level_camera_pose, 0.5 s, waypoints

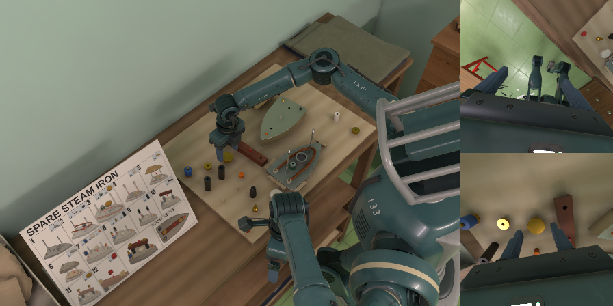R -5 1307 1009, 0 100 0, 70 0 72, 56. L 117 1095 543, 0 100 0, 30 0 95, 110. Base. Camera 1361, 0 79 61, 100 0 0
R499827502500600500570500572056 L529774386500600500530500595110 B500500500

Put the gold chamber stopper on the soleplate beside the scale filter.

R499832502500600500570500572025
